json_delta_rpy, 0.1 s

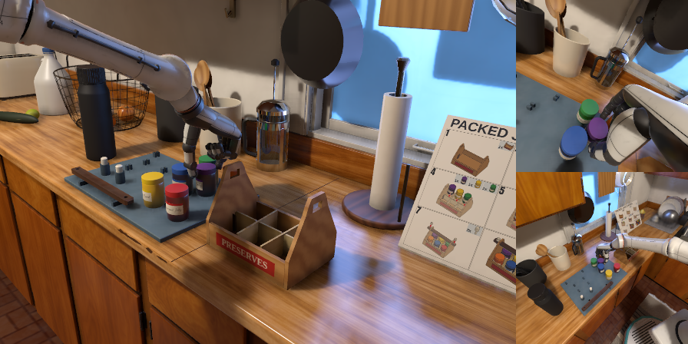R 738 261 89, -4 16 -99, 95 30 1, 37, tips 21 26 177, 22 107 178, 9 62 105, -14 58 93, -30 55 85. Base. Camera 392 -695 495, 42 82 -38, 89 -45 2

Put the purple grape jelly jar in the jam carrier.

{"arm": {"grip": 0.21, "thumb": {"thumb_x": 0.0, "thumb_y": 2.0, "thumb_z": 0.0}, "index": {"index_x": 0.0, "index_y": -6.0, "index_z": 0.0}}}
